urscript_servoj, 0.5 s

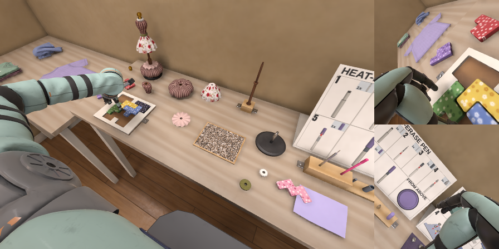R joints -12 89 38 100 116 -90 33, 399 -525 306, 0 0 -100, 100 0 0, 81, tips 13 -10 103, 18 89 104, 3 89 105. L joints 25 83 -42 90 74 -92 138, 401 603 38, 1 0 -100, -5 -100 0, 40, tips 12 -3 105, 13 -75 105, 5 -37 62. Torso joints 296. Base. Head 29 48. Camera 98 38 568, 53 32 -78, 48 -87 -4
servoj([-0.2110, 1.5524, 0.6682, 1.7520, 2.0240, -1.5680, 0.5834]) # right
rq_move(0) # right
set_thumb([0.013, -0.010, 0.103]) # right
set_index([0.018, 0.089, 0.104]) # right
set_middle([0.003, 0.089, 0.105]) # right
servoj([0.4316, 1.4527, -0.7259, 1.5654, 1.2901, -1.6056, 2.4056]) # left
rq_move(129) # left
set_thumb([0.012, -0.003, 0.105]) # left
set_index([0.013, -0.075, 0.105]) # left
set_middle([0.005, -0.037, 0.062]) # left
set_torso([0.296])
set_base([0.000, 0.000, 0.0000])
set_head([0.5059, 0.8377])

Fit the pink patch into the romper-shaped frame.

servoj([-0.2103, 1.5534, 0.6664, 1.7515, 2.0239, -1.5667, 0.5832]) # right
servoj([0.4980, 1.4585, -0.7216, 1.7974, 1.3263, -1.7568, 2.4564]) # left
set_middle([0.005, -0.037, 0.061]) # left
